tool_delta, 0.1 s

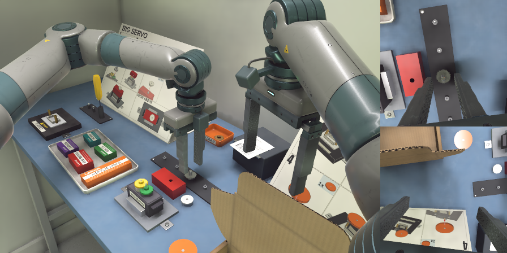R 150 383 493, 0 100 0, -45 0 90, 128. L 2 529 686, 0 100 0, 74 0 67, 40. Base. Camera 583, 0 52 85, 100 0 0

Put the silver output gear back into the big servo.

R500500500 L500500503 B500500500
